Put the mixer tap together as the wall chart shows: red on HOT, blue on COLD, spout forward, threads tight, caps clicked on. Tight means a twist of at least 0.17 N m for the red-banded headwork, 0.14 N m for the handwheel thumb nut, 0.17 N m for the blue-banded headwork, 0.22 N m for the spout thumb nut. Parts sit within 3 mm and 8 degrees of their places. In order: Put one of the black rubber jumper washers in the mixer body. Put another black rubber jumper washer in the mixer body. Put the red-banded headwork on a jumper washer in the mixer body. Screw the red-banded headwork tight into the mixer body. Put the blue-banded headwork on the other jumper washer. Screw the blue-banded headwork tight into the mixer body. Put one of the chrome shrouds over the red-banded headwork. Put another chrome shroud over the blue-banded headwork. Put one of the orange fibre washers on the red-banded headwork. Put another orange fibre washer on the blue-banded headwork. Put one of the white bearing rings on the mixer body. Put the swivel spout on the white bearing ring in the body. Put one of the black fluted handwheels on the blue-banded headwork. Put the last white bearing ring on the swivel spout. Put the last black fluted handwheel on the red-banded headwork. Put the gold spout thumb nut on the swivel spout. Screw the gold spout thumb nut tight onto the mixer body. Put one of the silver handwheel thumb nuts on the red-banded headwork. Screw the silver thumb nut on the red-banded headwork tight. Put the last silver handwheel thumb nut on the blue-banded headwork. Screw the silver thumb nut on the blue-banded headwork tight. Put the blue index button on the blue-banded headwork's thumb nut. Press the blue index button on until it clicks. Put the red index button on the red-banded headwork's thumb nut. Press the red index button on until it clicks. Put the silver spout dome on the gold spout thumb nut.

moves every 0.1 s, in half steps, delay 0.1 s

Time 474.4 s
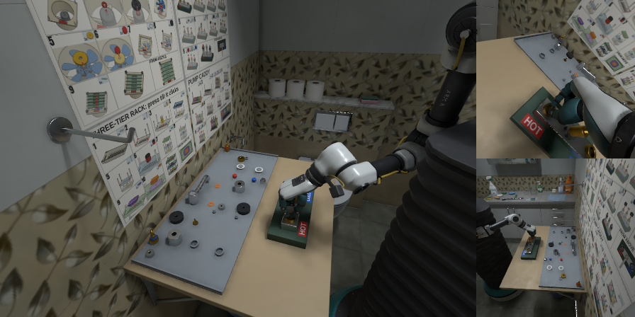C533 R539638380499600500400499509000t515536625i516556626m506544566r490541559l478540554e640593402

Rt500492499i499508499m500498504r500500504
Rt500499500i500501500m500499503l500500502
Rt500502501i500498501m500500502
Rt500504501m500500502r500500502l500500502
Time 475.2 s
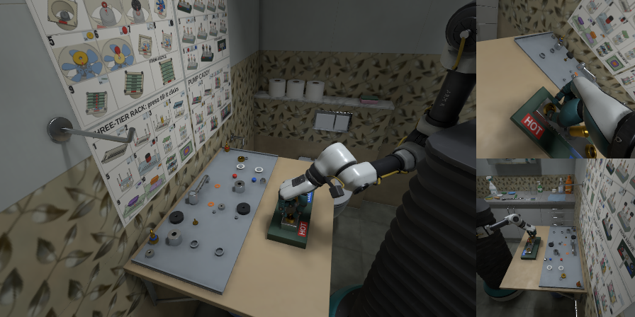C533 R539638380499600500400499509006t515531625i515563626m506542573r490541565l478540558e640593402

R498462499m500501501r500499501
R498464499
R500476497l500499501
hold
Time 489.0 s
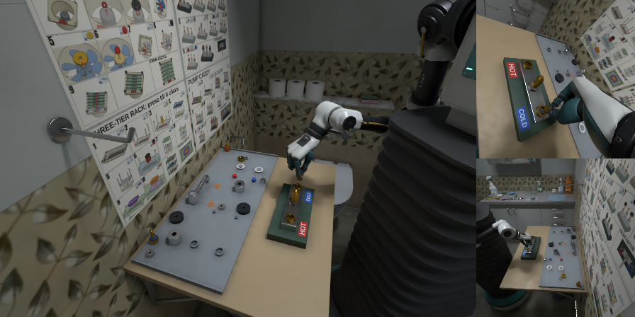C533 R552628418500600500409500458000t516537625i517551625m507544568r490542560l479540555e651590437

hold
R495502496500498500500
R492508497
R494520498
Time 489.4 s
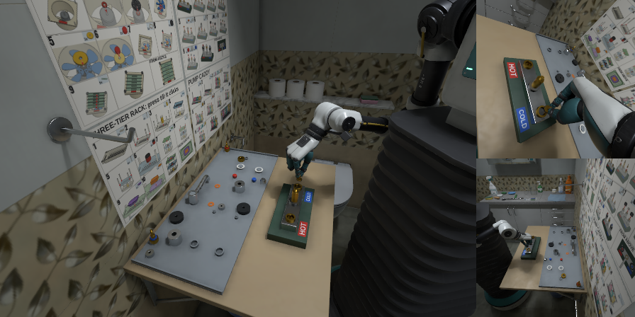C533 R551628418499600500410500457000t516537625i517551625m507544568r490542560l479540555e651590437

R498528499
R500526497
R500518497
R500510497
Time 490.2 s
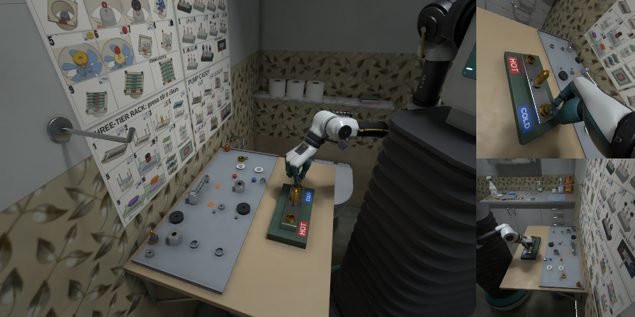C533 R551635418500600500410500457000t516537625i517551625m507544568r490542560l479540555e651590435

R500504497
R500506497
R500508497
R498506499
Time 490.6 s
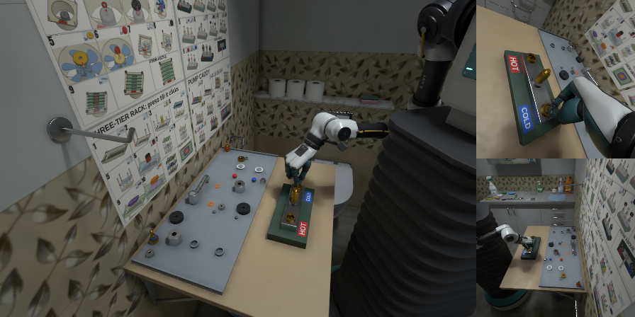C533 R551637418500600500410500457000t516537625i517551625m507544568r490542560l479540555e651591435

hold
R500498497
hold
Rt500507499i500498500
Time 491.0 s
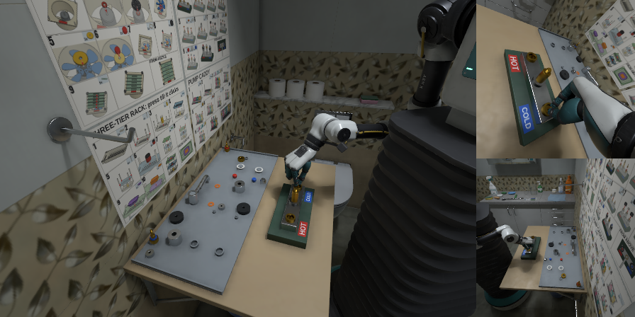C533 R551638418500600500410500457000t516537625i517551625m507544568r490542560l479540555e651591435

Rt500502500i500499500
Rt500499500i500501500
Rt500496499i500502500
Rt500494500i499504501
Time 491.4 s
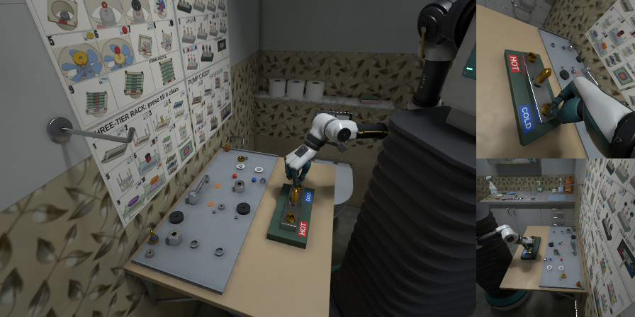C533 R551638418500600500410500457000t516536625i517552626m507544568r490542560l479540555e651591434

Rt500489499i498515500m500500503r500500502l500500502
Rt500489499i498518499m500500505l500499503
Rt499489499i499509499m500500505l500498503
Rt499498500i500501500m500500502r500500502l500499503
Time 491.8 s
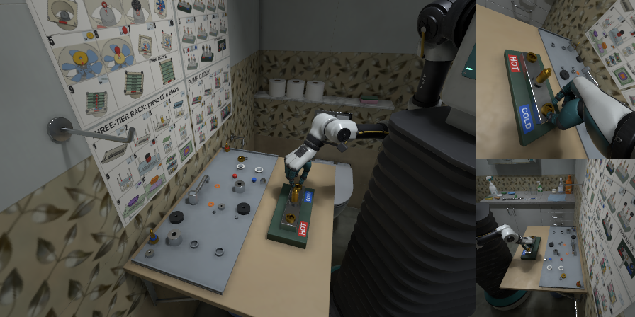C533 R551638418500600500410500457013t516526624i515565625m507544571r490541562l478540557e651591434

Rt499506500i500496500m500500502r500500502
Rr500500502
Rt500506500
Rr500499501
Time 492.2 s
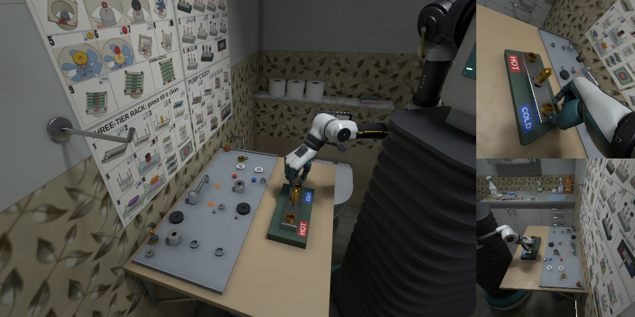C533 R551638418500600500410500457009t515530624i515563625m507544574r490541564l478539559e651591434

Rl501500500
R498496499r500499501
R498482499
R500462497
R500432497
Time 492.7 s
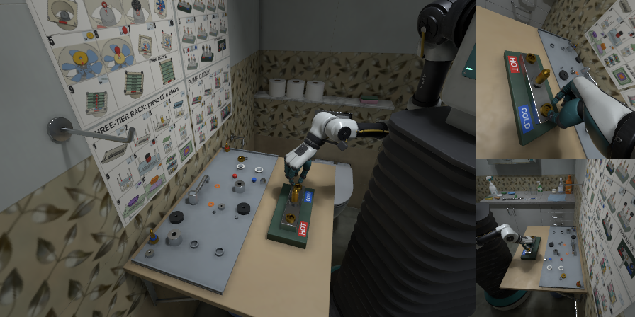C533 R551635418500600500410500457007t515531624i515563625m507544574r490540566l479539559e651591435

R500408497
R500398497
R500404497
R498424496
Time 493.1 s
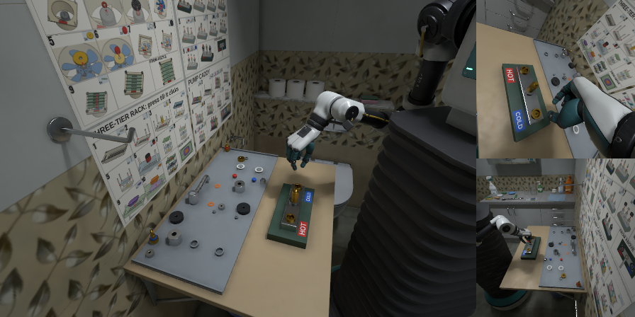C533 R551617418499600500410499457007t515531624i515563625m507544574r490540566l479539559e648590439

R498446496
R500474497
hold
R500498497
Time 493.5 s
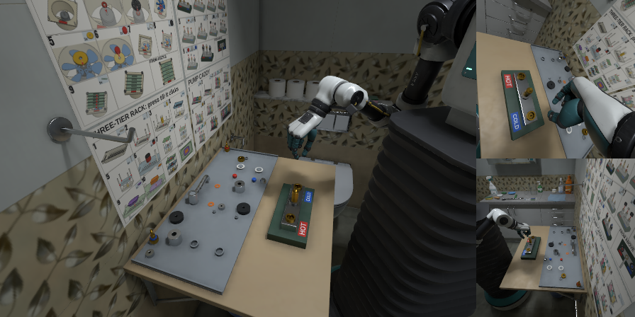C533 R551607418499600500410500457007t515531624i515563625m507544574r490540566l479539559e644590443

hold
hold
R498508496e499508504
R498522496e499522504
R500540497e501536506
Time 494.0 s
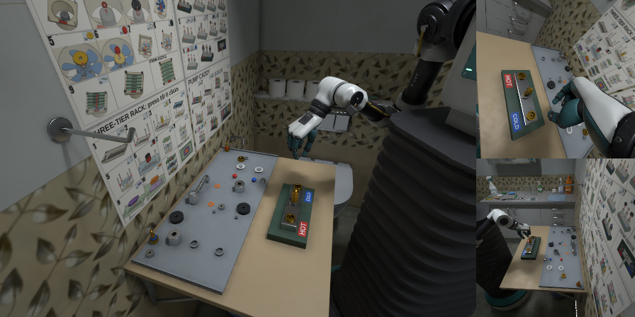C533 R551609417500600500410500457007t515531624i515563625m507544574r490540566l479539559e644590443

R500550497e504542505
R500550497e502544504
R500544497e500542507
R500540497e499542509
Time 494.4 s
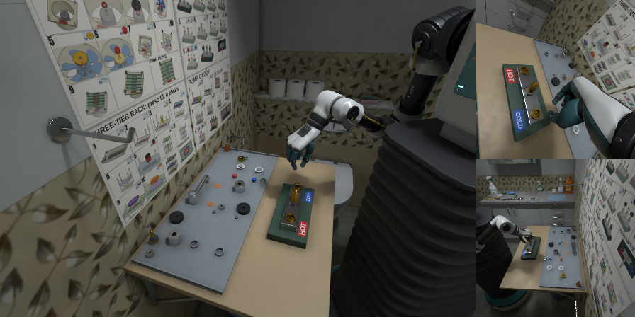C533 R551620418500600500410500457007t515531624i515563625m507544574r490540566l479539559e645599442

R498538499e499540509
R498536499e497538510
R498526496e492538514
Re492526514
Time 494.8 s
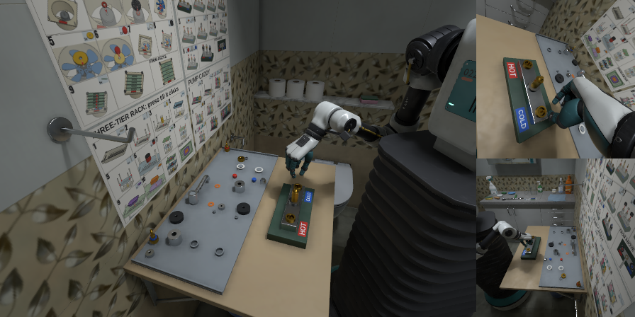C533 R551629418500600500410500457007t515531624i515563625m507544574r490540566l479539559e645608443

hold
hold
hold
hold
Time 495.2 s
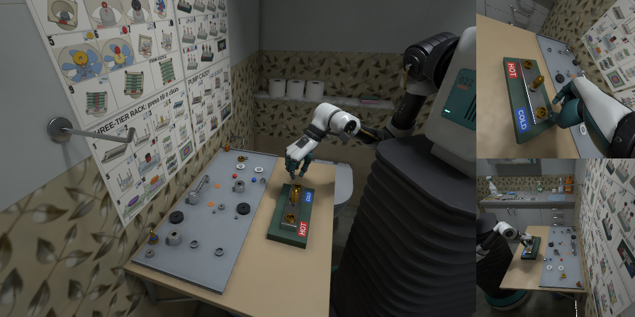C533 R551629417499600500410499457007t515531624i515563625m507544574r490540566l479539559e643612444

R493500507500504500500t500497500i500503500
R483500520500510500500
R472498539498520499500t500497500
R458498554498530499500
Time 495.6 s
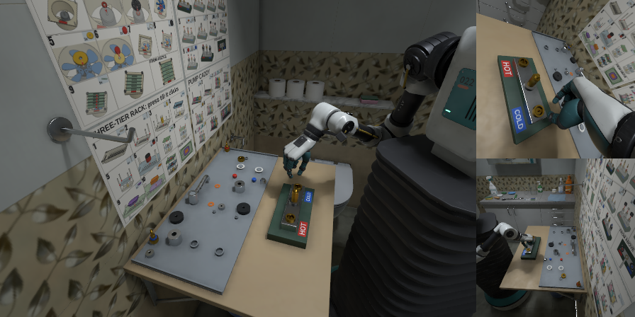C533 R549629421500600500407499462011t515529624i515565625m507544574r490540566l479539559e642610448

R444498573498538499500
R434496588496544499500
R429496594494548501500
R427496598496550502500
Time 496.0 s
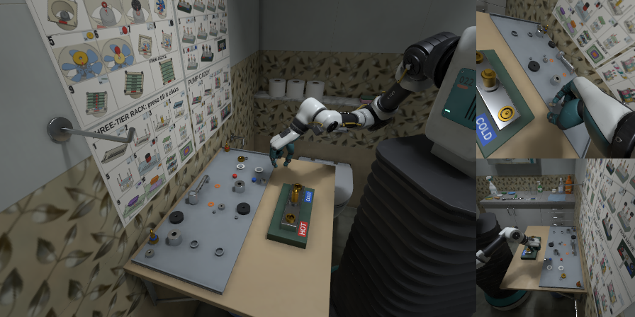C533 R536629438501600497400500490012t515528624i515565625m507544574r490540566l479539559e634599470

R429496594496550502500
R428496596496552502500
R428496596496552502500
R428498596499550502500
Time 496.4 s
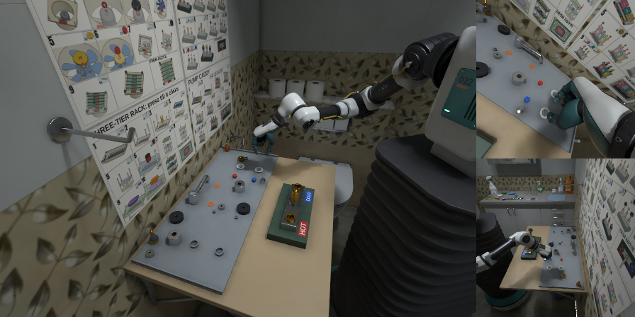C533 R521628459498600493404500528012t515528624i515565625m507544574r490540566l479539559e624590479

R429500594499550502500
R428500596498550503500
R431502596498550503500
R431502596498550503500
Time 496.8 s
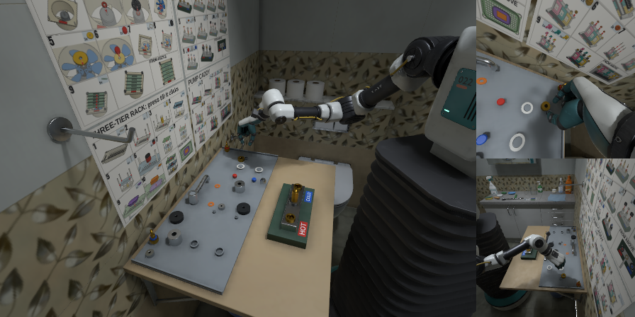C533 R507628478495600492418500557012t515528624i515565625m507544574r490540566l479539559e610593473

R434504588498548503500
R437506583499546504500
R445510569500540503500
R453512558500532503500
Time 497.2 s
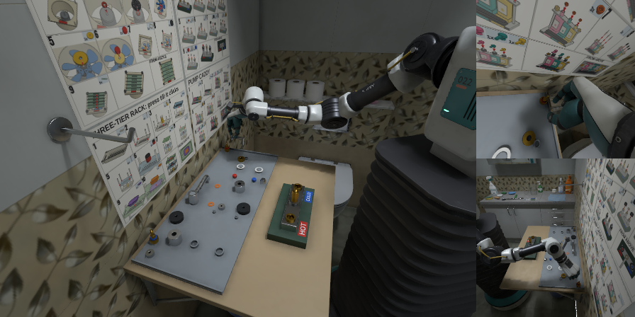C533 R491630501489599493446500584012t515528624i515565625m507544574r490540566l479539559e591592464

R470516535500522503500
R486520512502510501500
R497522498
R501518496
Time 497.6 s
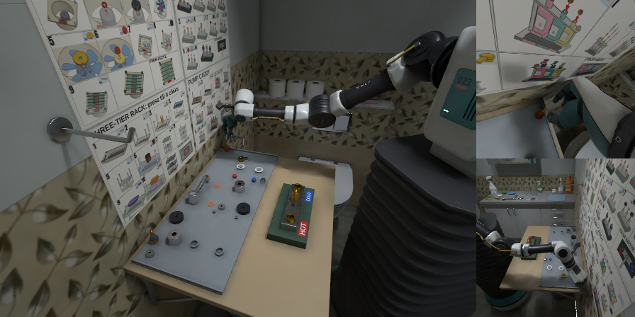C533 R485634508487599494457500590012t515528624i515565625m507544574r490540566l479539559e578587457

R501512496
R502506494
R504502495
hold
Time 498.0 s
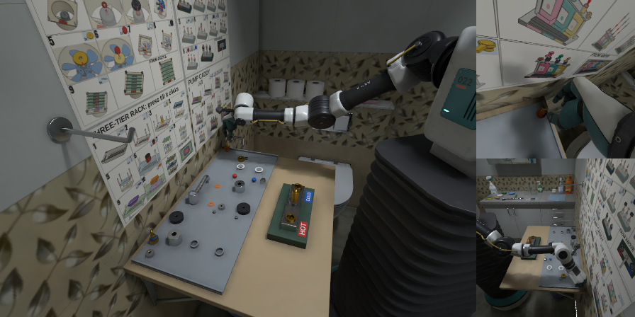C533 R485637508487599494457500590012t515528624i515565625m507544574r490540566l479539559e577587456

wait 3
R504494498
hold
R506494499
hold
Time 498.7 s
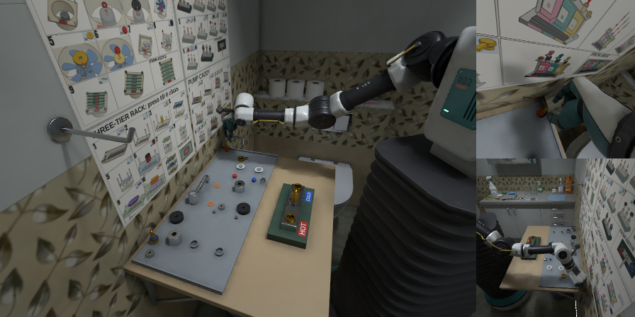C533 R485637508487599494457500590012t515528624i515565625m507544574r490540566l479539559e577587456

R504496498
hold
R497498493500502500500
R491500489
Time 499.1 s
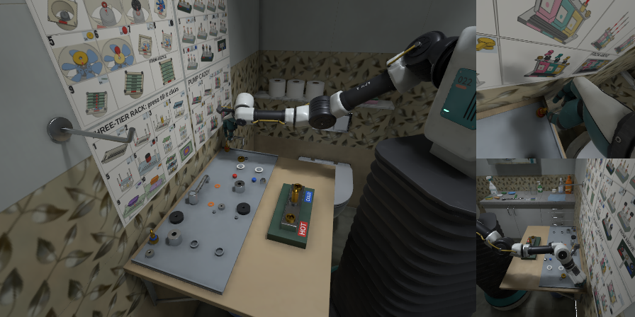C533 R485637508487599494457500590012t515528624i515565625m507544574r490540566l479539559e578587456

R492504487
R497506493
R502514497
R503522500
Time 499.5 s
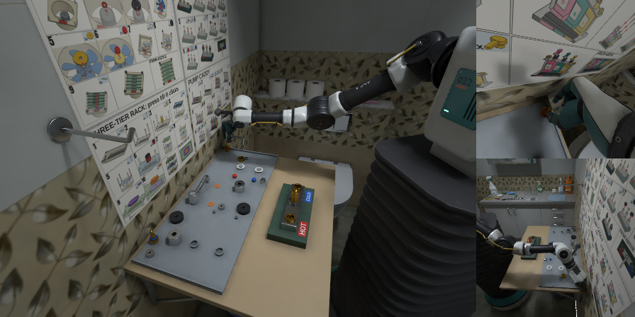C533 R484639506487599494458500591012t515528624i515565625m507544574r490540566l479539559e575587454

R504522498
R502514497
hold
R503498500
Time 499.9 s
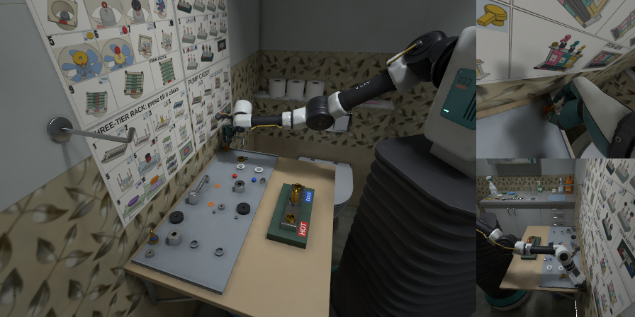C533 R484644506487599494458500591012t515528624i515565625m507544574r490540566l479539559e574586452

hold
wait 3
Rt500505500i500496500
hold
Rt500505500i500496500
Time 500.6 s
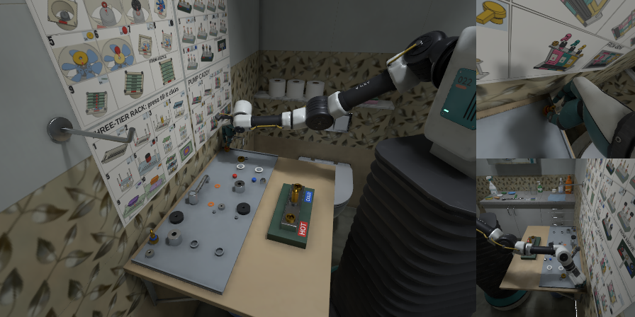C533 R484644506487599494458500591011t515529624i515565625m507544574r490540566l479539559e574586452

Rt500504500i500495500
Rt500504500i500495500
Rt500504500i500495500
Rt500504500i501495500
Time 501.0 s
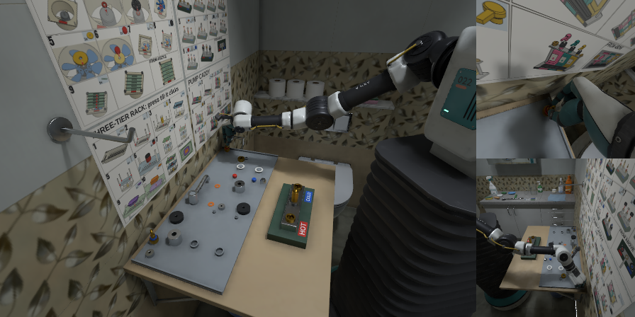C533 R484644506487599494458500591002t515535624i516559626m507544574r490540566l479539559e574586452

Rt500504500i501495500
Rt500502499i500497499
Rt501506498i501494498m500500499r500500499l500500499
Rt501510496i501490496m500500497r500500497l500500497
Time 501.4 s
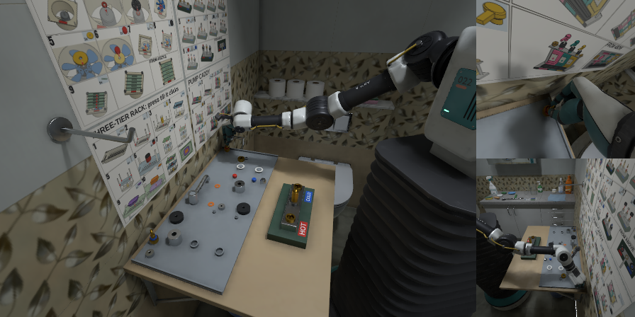C533 R484644506487599494458500591000t515536625i516556626m507544574r490540566l479539559e574586452

Rt501511496i502489496l501500497
Rt501512496m500500497r500500497
Ri502489496m500500497r500500497l501501497
Rm500500497
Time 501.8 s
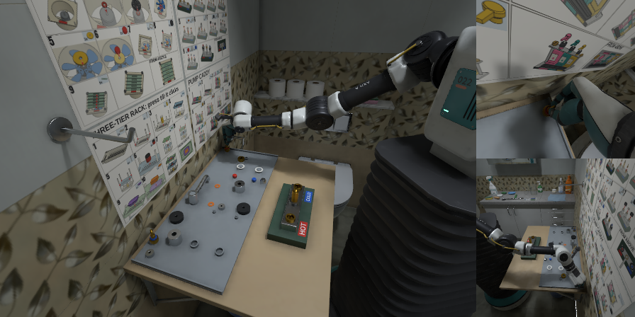C533 R484644506487599494458500591000t515537624i516555626m507544571r490540563l479539557e574586452

Rt502511497m500500497r500500497
Rm500500497r500501497l500500498
R502492497
R504484495m500500497r500501498l500500498
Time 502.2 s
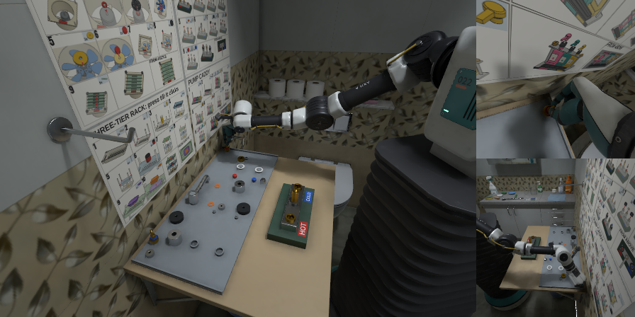C533 R484644506487599494458500591000t515538624i516555626m507544568r490540559l479540554e574586452

R505478489
R506476472m500500497r499501498l500501499
R506480455
R508492449
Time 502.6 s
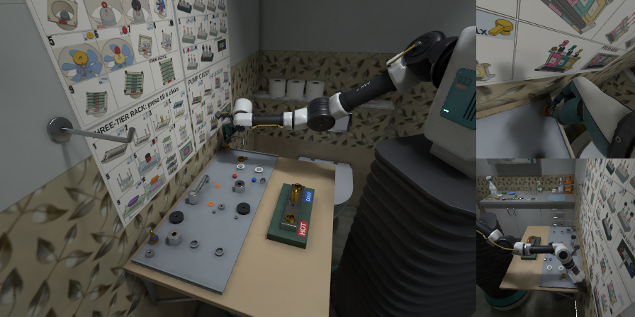C533 R484641504487599494458500591000t515538624i516555626m507544565r490541557l479540552e576588452

R506502457m500501499r500502499l500501499
R505510476
R503512492
R503510500
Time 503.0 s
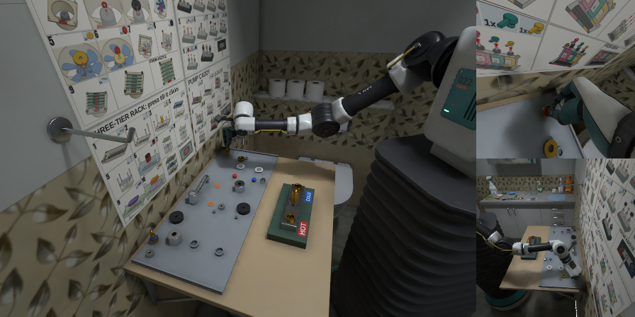C533 R485642495487599494458500591000t515538624i516555626m507545563r490543556l478542551e579593450

R501504498
hold
hold
Rt502510496i501490496
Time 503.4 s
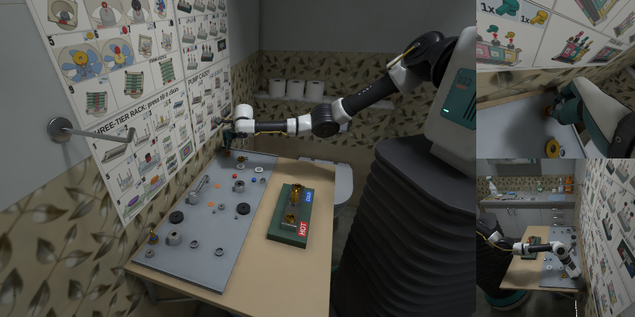C533 R485644496487599494458500591000t515538624i516555626m507545563r490543556l478542551e579593449

Rt501505499i501495499
Rt500499500i500501500
Rt500497500i500503500
Rt500496500i499504500
